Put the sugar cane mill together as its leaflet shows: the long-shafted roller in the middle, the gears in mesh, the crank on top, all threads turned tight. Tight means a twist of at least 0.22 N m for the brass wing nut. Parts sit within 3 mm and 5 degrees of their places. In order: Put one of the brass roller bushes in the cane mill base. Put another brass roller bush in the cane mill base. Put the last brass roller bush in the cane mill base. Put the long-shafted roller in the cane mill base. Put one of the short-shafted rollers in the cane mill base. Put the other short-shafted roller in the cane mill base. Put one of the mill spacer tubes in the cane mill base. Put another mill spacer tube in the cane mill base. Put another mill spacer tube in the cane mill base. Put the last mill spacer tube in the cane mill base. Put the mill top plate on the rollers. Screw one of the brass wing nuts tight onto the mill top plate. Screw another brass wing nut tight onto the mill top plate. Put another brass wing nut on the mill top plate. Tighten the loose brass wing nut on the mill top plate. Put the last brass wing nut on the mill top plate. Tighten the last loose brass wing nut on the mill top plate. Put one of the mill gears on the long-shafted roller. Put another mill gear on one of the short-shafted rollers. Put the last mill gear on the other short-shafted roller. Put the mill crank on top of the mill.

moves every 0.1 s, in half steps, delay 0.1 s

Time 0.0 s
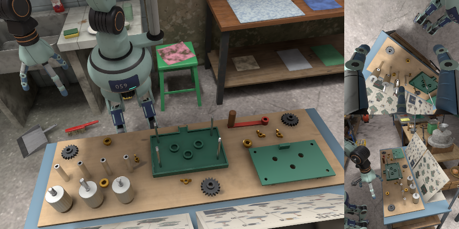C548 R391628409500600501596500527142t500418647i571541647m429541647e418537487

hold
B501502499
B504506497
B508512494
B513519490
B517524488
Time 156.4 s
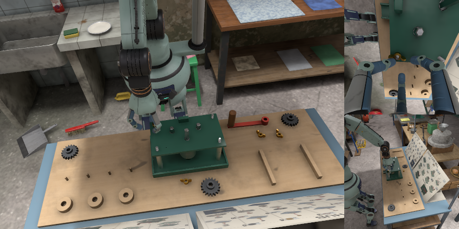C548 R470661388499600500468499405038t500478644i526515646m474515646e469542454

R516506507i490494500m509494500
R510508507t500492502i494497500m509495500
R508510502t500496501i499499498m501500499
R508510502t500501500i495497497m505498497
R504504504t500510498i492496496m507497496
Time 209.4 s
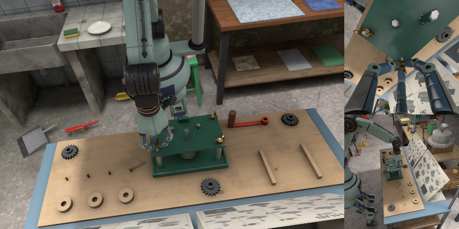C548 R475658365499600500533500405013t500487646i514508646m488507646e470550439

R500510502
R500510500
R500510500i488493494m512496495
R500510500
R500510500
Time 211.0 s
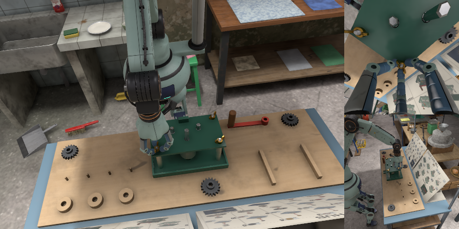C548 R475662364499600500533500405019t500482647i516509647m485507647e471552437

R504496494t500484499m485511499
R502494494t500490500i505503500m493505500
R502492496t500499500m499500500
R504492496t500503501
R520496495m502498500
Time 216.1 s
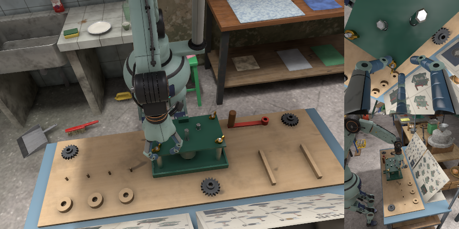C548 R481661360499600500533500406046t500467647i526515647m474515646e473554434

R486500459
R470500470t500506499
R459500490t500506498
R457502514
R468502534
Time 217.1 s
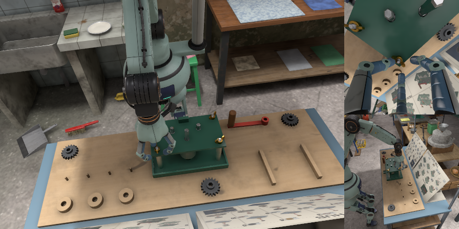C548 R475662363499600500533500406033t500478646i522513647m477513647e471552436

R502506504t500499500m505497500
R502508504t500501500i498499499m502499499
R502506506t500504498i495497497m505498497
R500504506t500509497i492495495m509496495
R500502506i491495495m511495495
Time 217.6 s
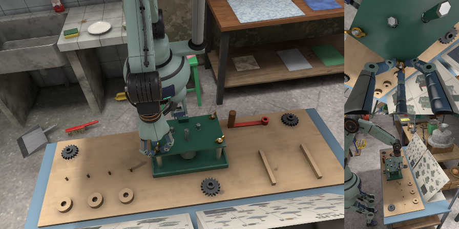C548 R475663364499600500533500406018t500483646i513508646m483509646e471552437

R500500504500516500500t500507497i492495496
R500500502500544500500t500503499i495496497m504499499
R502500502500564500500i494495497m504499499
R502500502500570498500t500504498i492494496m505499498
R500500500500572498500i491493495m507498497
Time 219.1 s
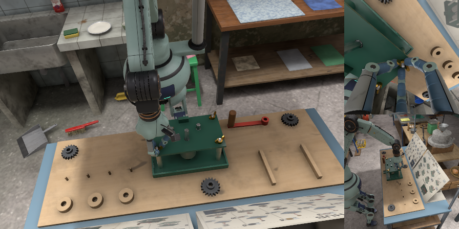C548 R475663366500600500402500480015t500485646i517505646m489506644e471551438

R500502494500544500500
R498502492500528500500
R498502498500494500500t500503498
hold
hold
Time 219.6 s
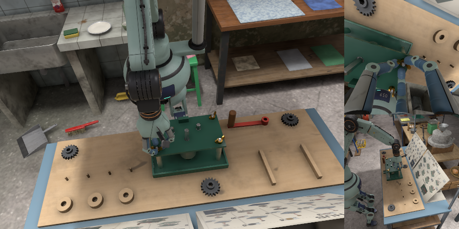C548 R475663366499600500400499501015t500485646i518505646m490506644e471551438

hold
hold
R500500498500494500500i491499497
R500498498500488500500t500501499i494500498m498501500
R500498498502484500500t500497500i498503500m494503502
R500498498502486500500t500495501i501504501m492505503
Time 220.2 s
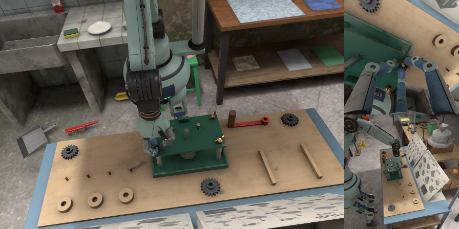C548 R475663366499600500400499494015t500484646i518505646m489506644e471551438

R500498500500490500500t500495501i501505501
R500494500t500495501i500505500
R500480500t500496501
R498468500i500501500
R494472502t500500501
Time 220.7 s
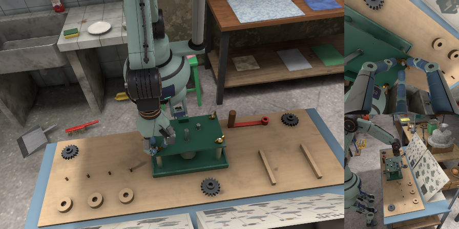C548 R475660366499600500401499488027t500478647i518511646m482511647e471550440

R488480503500496500500t500501500
R474486505500492500500
R458488508500486500500
R435496514500478500500
R413506519500472500500t500495500i505503500m495503500
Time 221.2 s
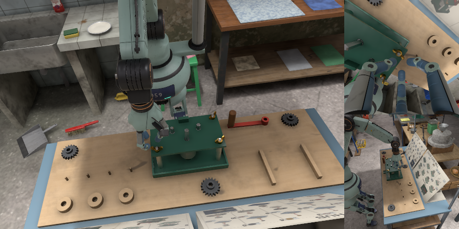C548 R468655367500600500402500480027t500479647i519511647m482511647e467547443

R397522520500468500500t500483500i515509500m485509500
R391532522502466500500t500479500i518510500m482511500
R387538522502464502500
R391538522500464502500
R390538524500464502500
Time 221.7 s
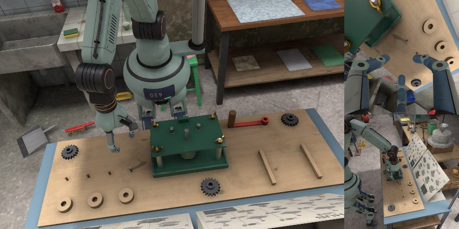C548 R439662373500600500413500451066t500458647i535520647m465521647e457549441

R388538524500464502500
R389538522500464502500m499500500
R389540522500464502500
R391540522500464502500
R393542522500464502500
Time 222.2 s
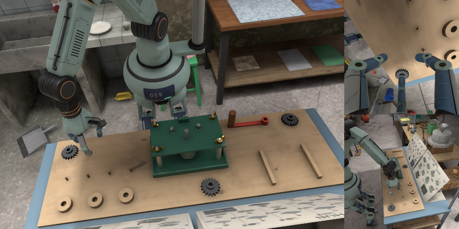C548 R409673380501600500434501425070t500457647i537521647m463522647e442555437

R407542519500470502500
R425538514500476502500
R447530509500482502500
R470520506500490502500
R488510503500496502500
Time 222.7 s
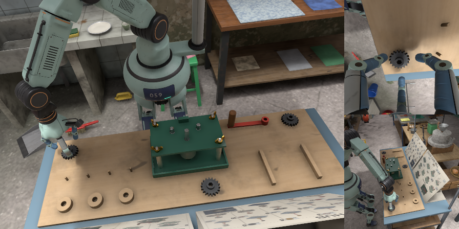C548 R388683384501600500454501411070t500457647i537521647m463522647e431563434

hold
R500500500
hold
hold
hold
R504518502
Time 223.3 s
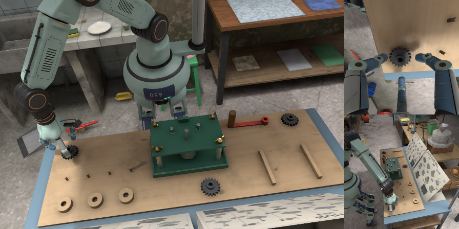C548 R387683384500600500455500411070t500457647i537521647m463522647e431563434

R504538506
R502544504
R502536502
R502520500
R500506500
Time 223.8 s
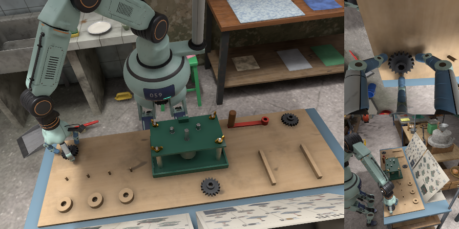C548 R388692385500600501455500411070t500457647i537521647m463522647e429567431

hold
Rt500506500i495497500m505497500
Rt500512500i489494500m510494500
Rt500513500m510494500
Rt500504499i495497499m505497499
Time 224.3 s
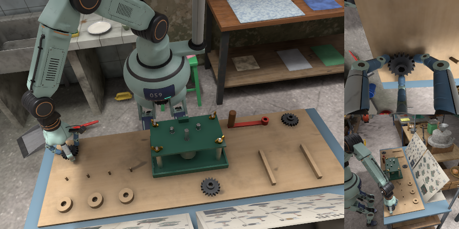C548 R388692385500600500455500411056t500464648i531518647m468518647e429567431

Rt500512495i485491494m515491494
Rt500521492i474485488m526485488
Rt500525490i470483485m530483485
Ri471483485
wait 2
R502488500
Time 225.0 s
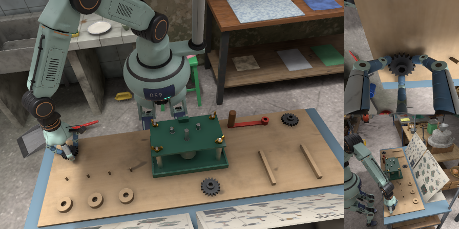C548 R388692385500600500455500411051t500467646i529517646m471517646e429567431

R506478500
R514476499
R524478497
R544472496500498500500
R568462496500494500500
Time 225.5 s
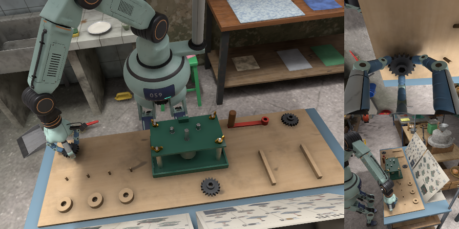C548 R392687385500600500455500411051t500467646i529517646m471517646e434562433

R591454493500492500500
R607448490500492498500
R615448490500494498500
R613450490502494498500
R613450490502492498500
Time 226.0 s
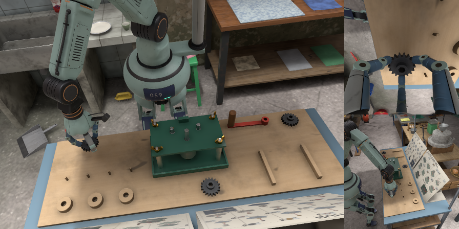C548 R419674383499600500461500408051t500467646i529517646m471517646e450551440

R615450488500492498500
R615452490500492498500i472482485
R613450490500492498500
R611450490500492498500
R613450488500492498500
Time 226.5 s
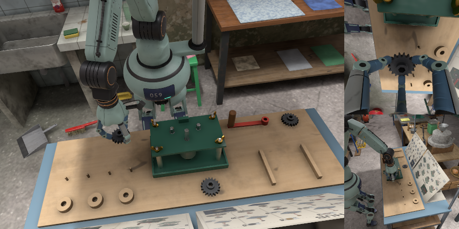C548 R449661380499600500468500405051t500467646i529517646m471517646e464544448

R615450488500492498500
R617450489500492498500
R617454489500492498500
R615462488500492498500
R607480490500494498500
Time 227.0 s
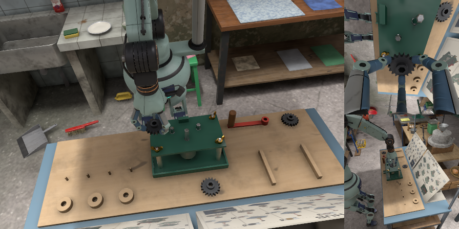C548 R480649377499600500475500403051t500467646i529517646m471517646e472543452

R593496491500494498500
R564508494
R536512496500498498500
R516508497
R506502498
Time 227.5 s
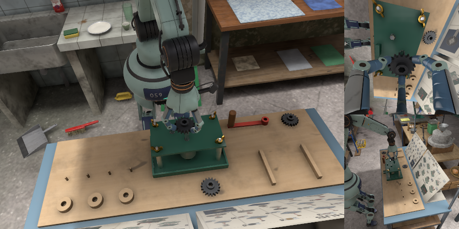C548 R499649375499600500479500402051t500467646i529517646m471517646e477545449

hold
hold
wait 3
R500500500
R498504500
R498508500
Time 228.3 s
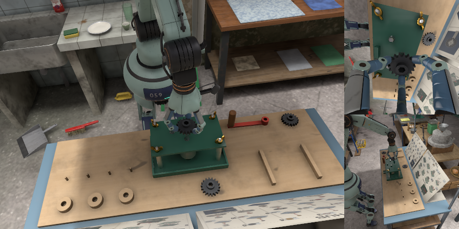C548 R499649375500600500479500402051t500467646i529517646m471517646e477545448

R498510500
R500510500
R500510502
R500510502
R500510500500502500500
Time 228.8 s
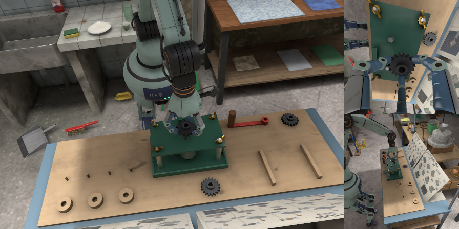C548 R499652375500600500479500402051t500467646i529517646m471517646e477546447

R500510500
R500510500
R500508500
R500508500500502500500
R498508500
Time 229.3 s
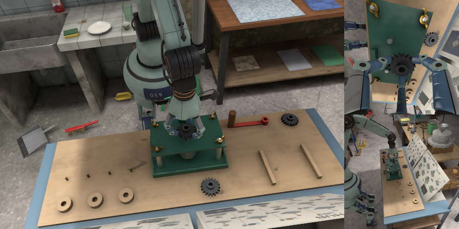C548 R499655375500600500478500403051t500467646i529517646m471517646e478546446

R498510500
R500510500
R500510500
R500510500
R500508500
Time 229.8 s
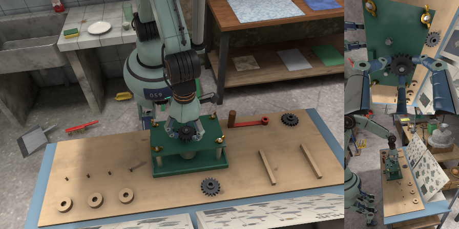C548 R499658375500600500477500403051t500467646i529516646m471517646e478547445

R500508500
R500510500
R500510500
R500508500
R500508500
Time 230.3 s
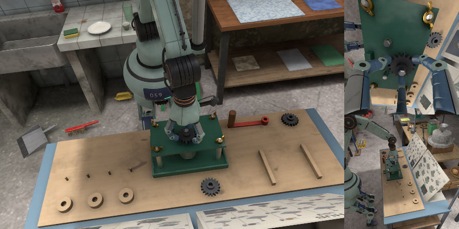C548 R499661375500600500477500403051t500467646i529516646m471517646e478548443

R498510500
R498510500
R500510500
R500506500t500522491i472482485m527483486
R500498500
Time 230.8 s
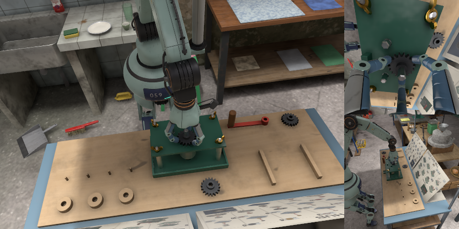C548 R499664375500600500477500403051t500467646i529516646m471517646e479549442

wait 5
Rt500521492i474484487m524484488
Rt500509497i488492496m512493496
R500498502t500499500i501500500m500501500
R500496502t500498500i502501500m498501500
R500496500t500496500i503502500m497502500
R500496500m497501500
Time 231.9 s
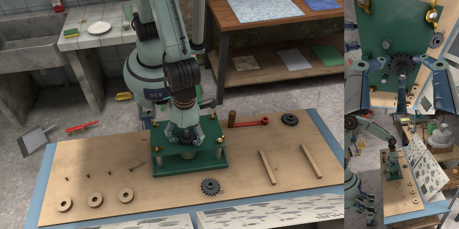C548 R499663375500600500477500403058t500463646i533518646m469519646e479549442

R500496500
R500494500i501501500m498501500
R500480500i501502500
R500466500t500499500m498501500
R502466498500504500500
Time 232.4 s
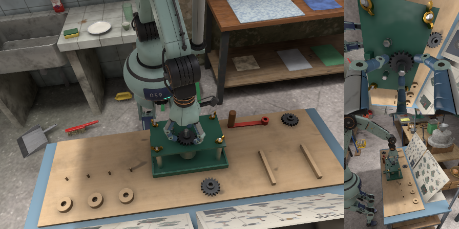C548 R499659375500600500477500403062t500461646i534519646m466520646e478547445

R506474492500508500500i501501500
R513480479502518500500t500499501m499500501
R520484465502530500500
R529494452500542500500
R533504448500548500500t500498500i502501500m498501500
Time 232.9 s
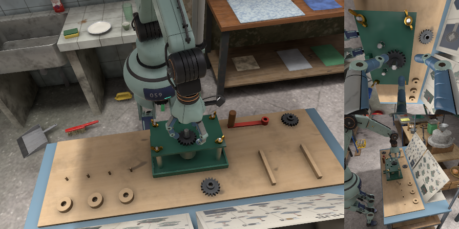C548 R503654368500600500455500410065t500459647i535520646m465520647e480550441

R526508459500536500500
R518508473498524500500
R518514473498526500500t500499500
R524528463500534498500
R531556450500544498500
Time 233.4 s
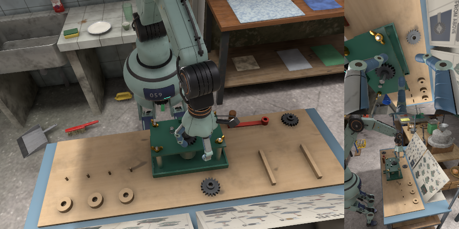C548 R509658358500600501430500429069t500457647i536521646m463521647e484557432

R535580444500548500500
R531594452498542500500
R522592465498530500500
R513574481498520500500
R507548488498510500500
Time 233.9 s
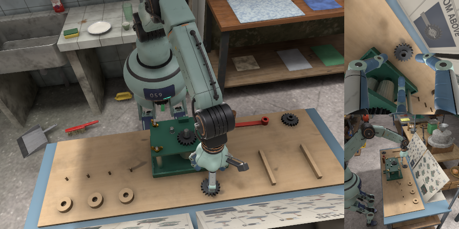C548 R516680347500600501410500456069t500457647i537521646m463521647e490575418

R502522494498504500500
hold
R500500500
hold
hold
R500520498
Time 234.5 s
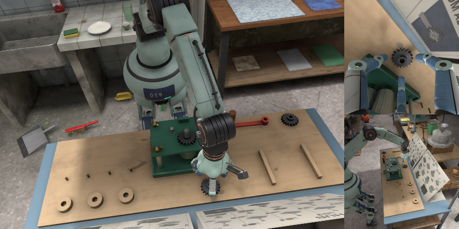C548 R517683346500600500409500458069t500457647i537521646m463521647e491577417

R498538498
R498544498
R498536498
R500522500
R500506500
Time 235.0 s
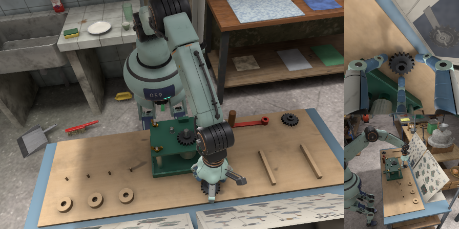C548 R516692346499600501409500458069t500457647i537521646m463521647e492581414

hold
Rt500506500i495497501m505497500
Rt500512500i490494501m511494500
Rt500512500i490494500
Rt500503499i496497499m505498499
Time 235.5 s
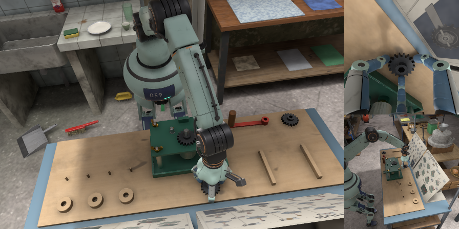C548 R516692346500600500409500458056t500465647i531518647m468518647e492581414

Rt500511496i486492494m515491494
Rt500520492i475485488m526485488
Rt500524490i470483485m529483485
Rt500524491
Rt500523491
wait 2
R500478502
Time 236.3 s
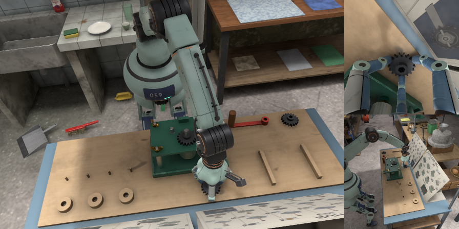C548 R516692346500600500409500458051t500467646i529517646m471517646e492581414

R500452506500498500500
R497422514500494498500
R495402522500490500500
R494388530500484500500
R494384538502480500500
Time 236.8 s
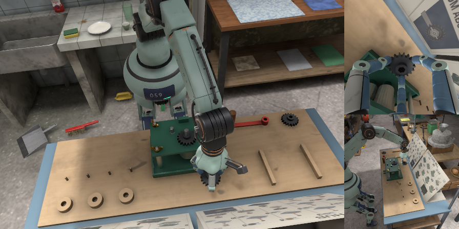C548 R516674349500600500412500452051t500467646i529517646m471517646e489568423

R489394553502472500500
R486412567502466500500
R488436567500466500500
R489462555502470502500
R492478538502478502500
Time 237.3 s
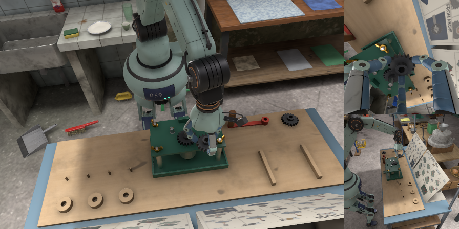C548 R513651364500600499428500430051t500467646i529517646m471517646e483551440

R497488526502486500500
R494490538502480500500
R489492557500470500500
R486508571500464500500
R486528571502464500500
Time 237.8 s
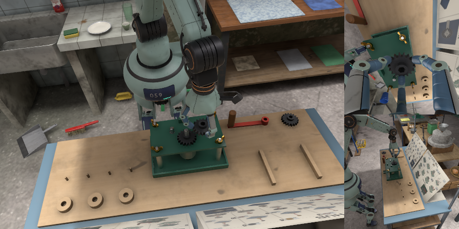C548 R511648377500600500446500416051t500467646i529517646m471517646e480545450

R491534548502474500500
R497530524500486500500
R500516508i472483486m527483487
hold
hold
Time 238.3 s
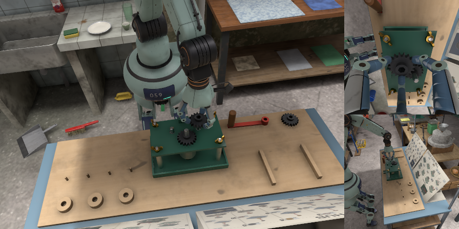C548 R509655386500600500461500408051t500467646i529517646m471517646e480544452

hold
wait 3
R498502500
R498506498
R500508498
R500508498
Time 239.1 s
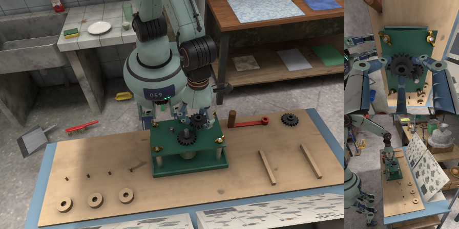C548 R509656385500600500461500408051t500467646i529517646m471517646e480544451

R500508500
R498508500
R498510500
R500510500i473482486
R500510500
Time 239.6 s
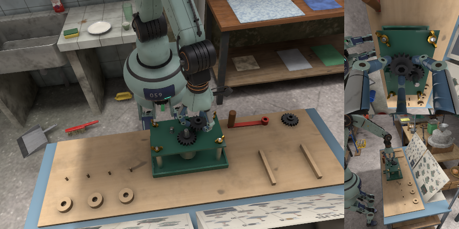C548 R509659385500600500461500408051t500467646i529517646m471517646e480545450

R500508500
R500508500
R500510500
R500510500
R500508500
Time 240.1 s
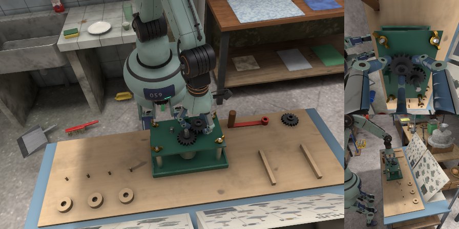C548 R509662385500600500461500408051t500466646i529516646m471517646e481546448

R500508500
R500510500
hold
R500498500
hold
hold
